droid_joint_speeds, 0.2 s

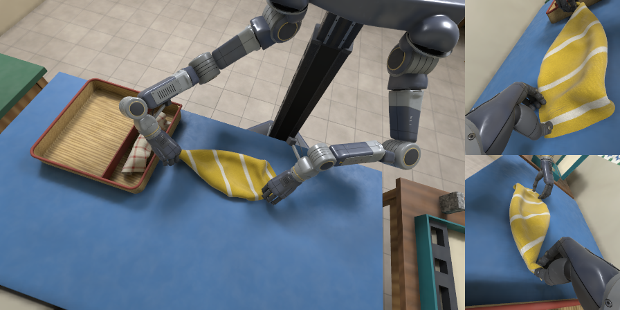R joints 54 60 -44 44 74 -97 -92, 517 -430 46, 0 0 -100, 34 94 0, 0, tips 16 37 125, 21 51 126, 5 46 125, -13 47 122, -27 49 109. L joints 22 51 -82 86 37 -59 22, 498 -42 16, 0 0 -100, -75 66 0, 38, tips 15 -20 124, 21 -73 126, 4 -73 125, -12 -73 122, -28 -74 109. Torso joints 541. Base. Camera 815 -169 817, -45 -7 -89, -32 94 9

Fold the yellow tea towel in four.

[0.00, 0.00, 0.00, 0.00, 0.00, 0.00, 0.00, 1.00, 0.000, 0.000, 0.000, 0.000, 0.000, 0.000, 0.000, 0.000, 0.000, 0.000, 0.000, 0.000, 0.000, 0.000, 0.000, -0.04, 0.01, 0.02, -0.04, 0.01, 0.01, 0.00, 0.70, 0.000, -0.012, 0.000, 0.000, 0.018, 0.000, 0.000, 0.021, 0.000, 0.000, 0.022, 0.000, 0.000, 0.022, 0.000, 0.000, 0.000, 0.000, 0.00]
